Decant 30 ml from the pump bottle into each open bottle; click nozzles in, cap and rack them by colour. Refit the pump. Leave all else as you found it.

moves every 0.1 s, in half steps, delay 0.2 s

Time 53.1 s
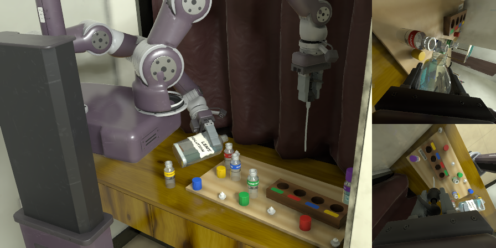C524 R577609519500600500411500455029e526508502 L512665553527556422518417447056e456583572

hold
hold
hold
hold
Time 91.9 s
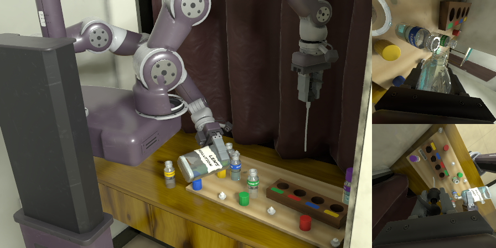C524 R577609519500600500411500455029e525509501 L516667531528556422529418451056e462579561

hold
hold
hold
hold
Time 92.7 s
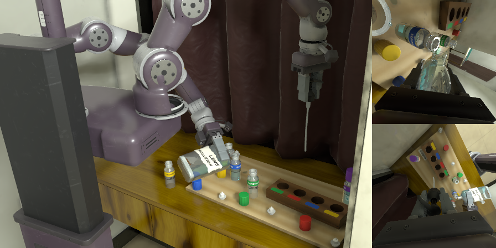C524 R577609519500600500411500455029e525509501 L516667531528556422529418451056e462579561

hold
L496488500501502497500
L496478498502504496500
L501472483502504496500
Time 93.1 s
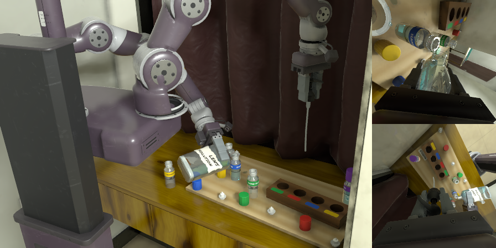C524 R577609519500600500411500455029e525509501 L516666531528556422528417451056e462578561

L510472466500504496500
L518476445500504496500
L526482431
L530490421
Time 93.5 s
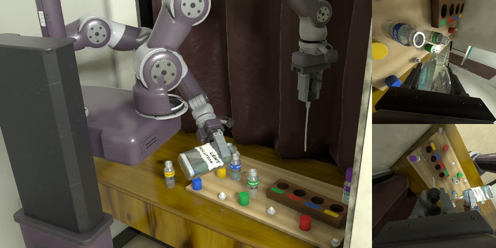C524 R577609519500600500411500455029e525509501 L518662526527556422524417449056e463574558

L531496423
L526502435
L520508453500498500500
L512514474499496503500
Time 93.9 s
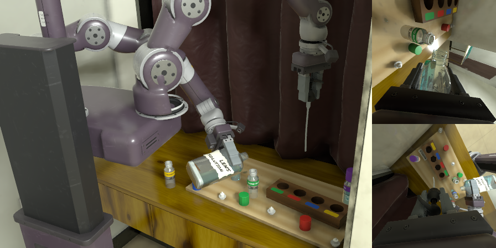C524 R577609519500600500411500455029e525509501 L525661509527556422523417449056e467574546

L504518491
L500512500498498501500
hold
hold
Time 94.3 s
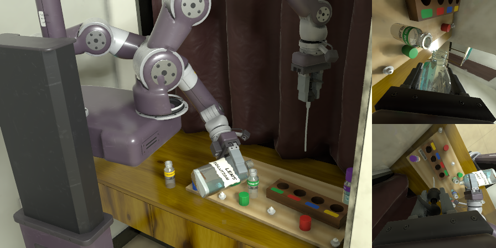C524 R577609519500600500411500455029e525509502 L527664505527556422525417450056e468578544

hold
hold
hold
hold
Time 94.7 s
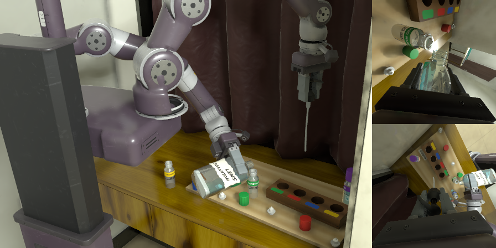C524 R577609519500600500411500455029e525509502 L527664506528556422525417450056e468579544

hold
hold
hold
hold
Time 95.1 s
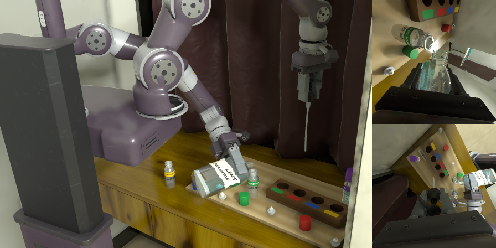C524 R577609519500600500411500455029e525509502 L527664506528556422525417450056e468579544

hold
hold
hold
hold
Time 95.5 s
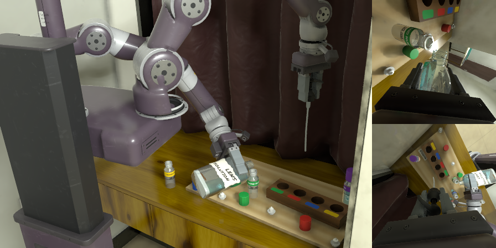C524 R577609519500600500411500455029e525509502 L527664506528556422525417450056e468579544

hold
hold
hold
hold
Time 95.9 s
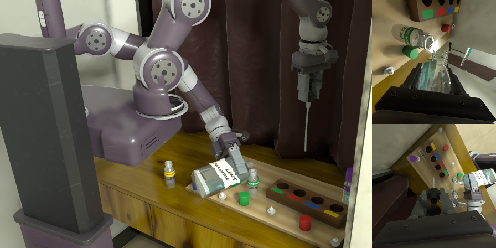C524 R577609519500600500411500455029e525509502 L527664506528556422525417450056e468579544

hold
hold
hold
hold
